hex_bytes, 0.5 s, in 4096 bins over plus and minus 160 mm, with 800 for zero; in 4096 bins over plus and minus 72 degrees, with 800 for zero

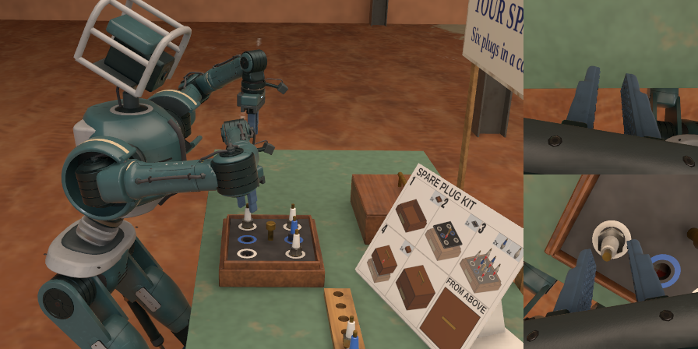R -28 724 1644, 13 98 16, 71 2 -70, 31. L -18 631 1960, 0 100 1, -22 0 -98, 22. Base. Camera 841, 0 36 93, 100 -1 0

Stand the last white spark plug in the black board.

635CA35CE79F7FF9A8B71800800800800800800CCB800800800
